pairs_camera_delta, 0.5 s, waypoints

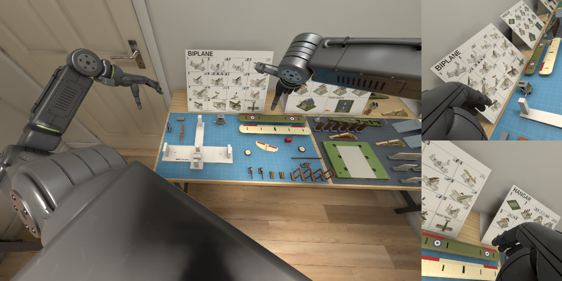R 223 -139 503, 0 55 83, 54 -70 47, 81, tips 13 -10 103, 18 89 104, 3 90 105, -11 90 102, -24 88 86. L -226 -155 569, 26 65 71, -65 67 -36, 81, tips 13 10 103, 18 -89 104, 3 -90 105, -11 -90 102, -24 -88 86. Base. Head 32 56. Camera 1430, 0 -55 -83

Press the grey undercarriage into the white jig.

R: position x=+0 y=+0 z=+0 rotation rx=+0.0 ry=-0.1 rz=+0.0 | L: position x=+183 y=+25 z=+114 rotation rx=-0.2 ry=+21.9 rz=+16.3 | base forward=+0 left=+0 turn_left=+0.0
